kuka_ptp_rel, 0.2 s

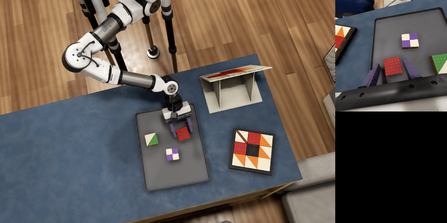R joints 80 101 -121 134 -151 56 99, 675 -152 45, 62 -18 -77, -30 -95 -1, 61. Torso joints 670. Base. Camera 1032 -360 1433, -32 14 -94, 58 81 -7

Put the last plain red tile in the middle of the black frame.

PTP_REL {A1 -0.41, A2 -0.22, A3 -1.10, A4 -0.53, A5 -1.25, A6 -0.60, A7 0.64}
SET_torso({t1 -1.7})
